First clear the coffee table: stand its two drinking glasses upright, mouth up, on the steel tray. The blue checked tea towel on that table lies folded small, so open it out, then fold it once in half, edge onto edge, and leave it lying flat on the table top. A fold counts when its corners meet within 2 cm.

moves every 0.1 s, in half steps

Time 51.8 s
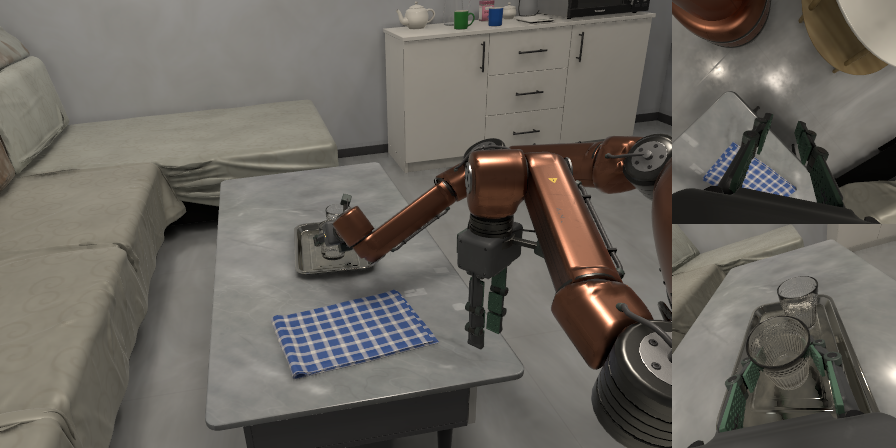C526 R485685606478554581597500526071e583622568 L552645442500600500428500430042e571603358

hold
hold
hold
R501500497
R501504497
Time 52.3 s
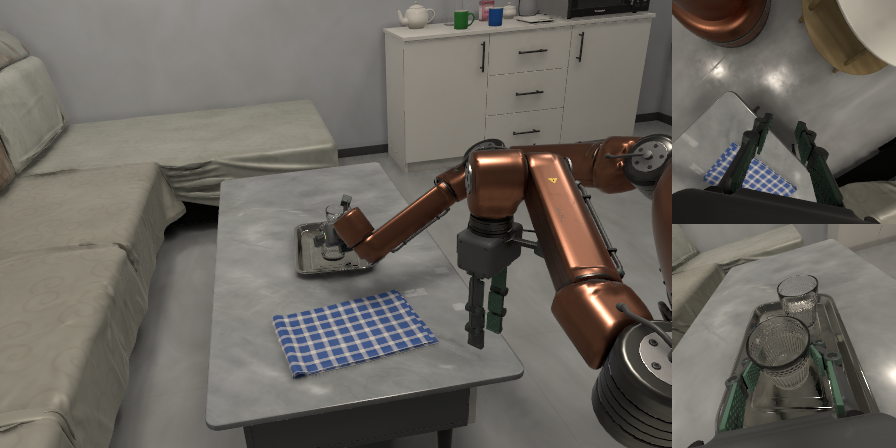C526 R485685605478554581596500526071e583622568 L552645442500600500428500430042e571603358

R502508499
R502510499
R500510500
R502496499
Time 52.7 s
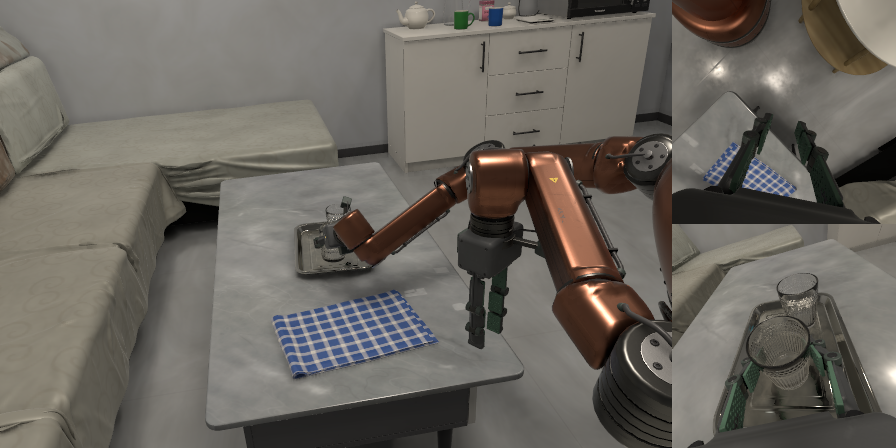C526 R485686605478554581596500526071e583623567 L552645442500600500428500430042e571603358

hold
hold
R500496500
hold
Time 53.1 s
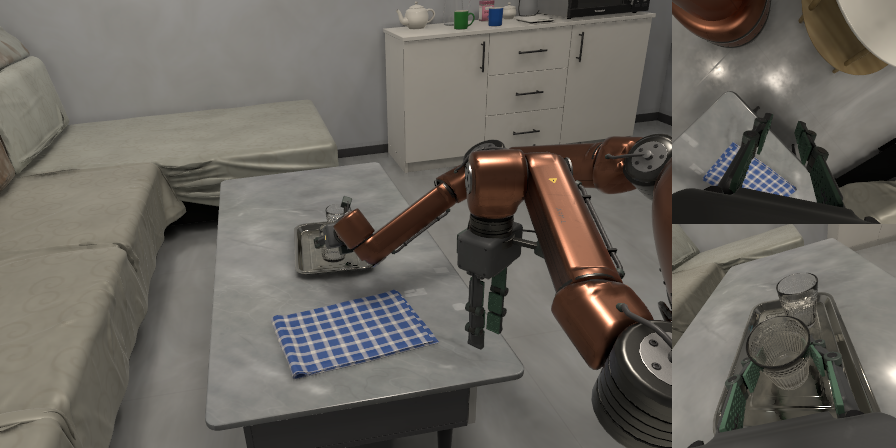C526 R485686605478554581596500526071e583623567 L552645442500600500428500430042e571603358

hold
R500498500500500500529 L502498499500500500540
L502498499500500500540
L502498499500500500540
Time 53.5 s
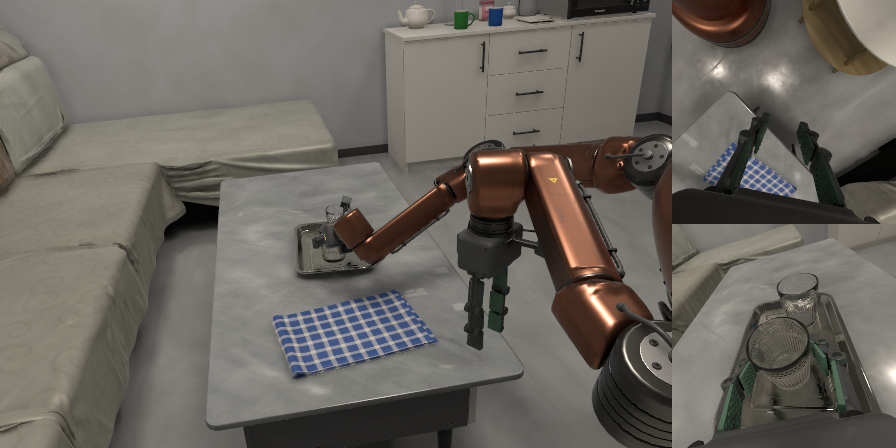C526 R485686605478554581596500526083e583623567 L552645442500600500428500430053e571603358

L500500500500500500536
hold
hold
hold
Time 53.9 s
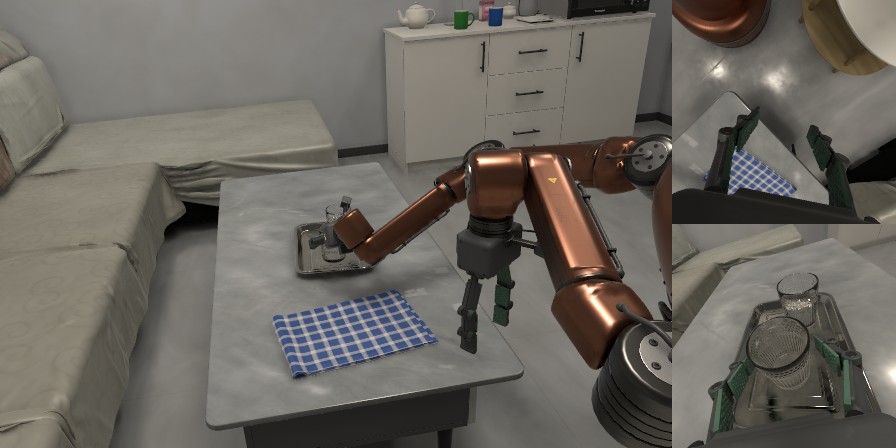C526 R485686605478554581596500526100e583623567 L552645442500600500428500430085e571603358

hold
L502498499
hold
R502496496
R506486484 L502500503500506500500e500492500
R510472465 L503502505500514500500e500484500
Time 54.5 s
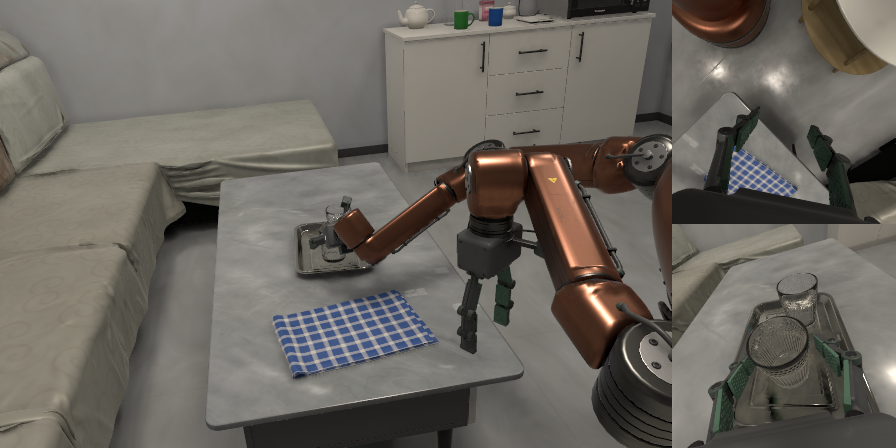C526 R485685604478554581596500526100e583623567 L552645442500600500427500431085e571603358

R516454440 L505504508500524500500e500470500
R523440418 L508506512500532500500e500460500
R531438401494504499500 L509510518501540502500e499460503
R540440389489510498500 L510512520501548502500e498474508
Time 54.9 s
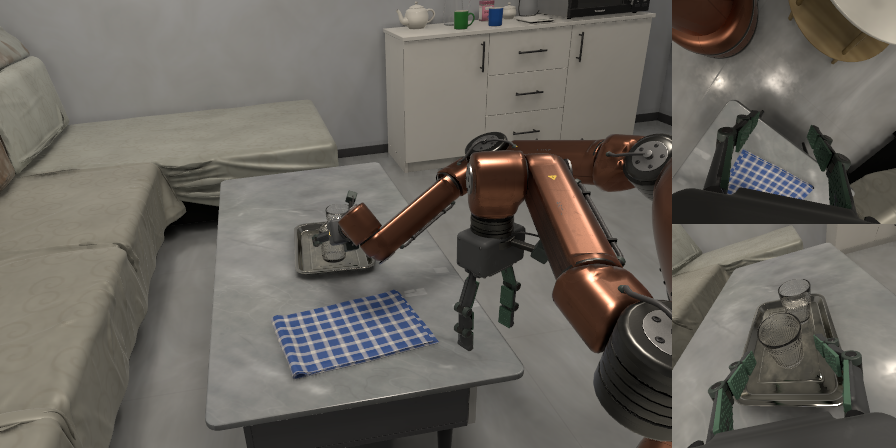C526 R489676591478555580597501526100e584619569 L553647444500600499416500446085e571597358

R551456376475520495500 L511514521501556502500
R561472363464528492500 L512516523500560500500
R570484357454536492500 L512516526500562500500
R574492352448540493500e477478484 L513516527500562500500
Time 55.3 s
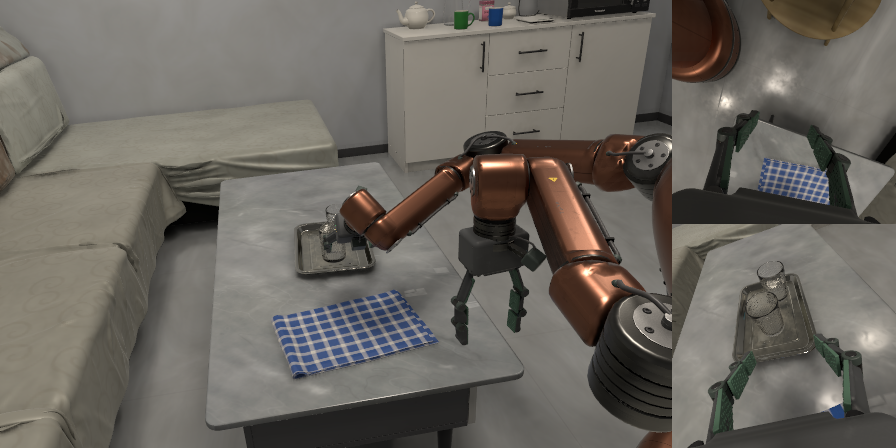C526 R499672569491571570599501511100e582617568 L554649448500600499403500477085e571597361

R574492350445542495500e482450490 L512516526502562499500
R575492351444542498500e487422499 L514516525502562499500
R577492350446542501500e500426507 L514516525500562500500
R579494349446542504500e509446513 L512516526501562502500
